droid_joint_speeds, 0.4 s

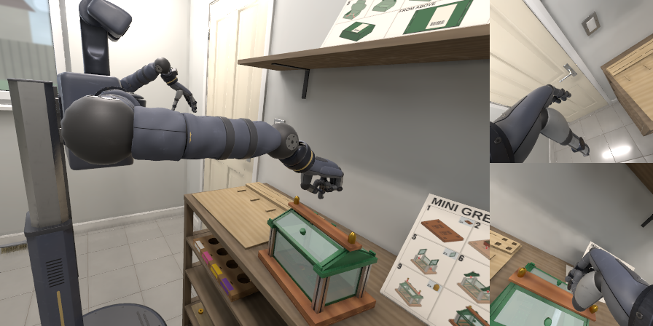R joints 86 110 -90 106 82 -30 17, 449 -591 253, 34 2 -94, 91 -24 33, 0, tips 21 44 80, 17 48 124, 6 44 74, -10 40 66, -22 38 60. L joints 102 67 -68 125 81 -94 56, 456 259 388, 0 0 -100, -100 0 0, 96, tips 15 12 123, 21 -106 124, 4 -106 125, -13 -107 122, -28 -104 102. Torso joints 775. Base. Camera -79 -930 484, 60 75 -26, 79 -61 8

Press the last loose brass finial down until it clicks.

[0.20, -0.04, -0.17, -0.77, 1.14, -0.12, -1.40, 1.00, 0.000, 0.000, 0.000, 0.000, 0.000, 0.000, 0.000, 0.000, 0.000, 0.000, 0.000, 0.000, 0.000, 0.000, 0.000, 0.00, 0.00, 0.00, 0.00, 0.00, 0.00, 0.00, 0.00, 0.000, 0.000, 0.000, 0.000, 0.000, 0.000, 0.000, 0.000, 0.000, 0.000, 0.000, 0.000, 0.000, 0.000, 0.000, 0.001, 0.000, 0.000, 0.000]
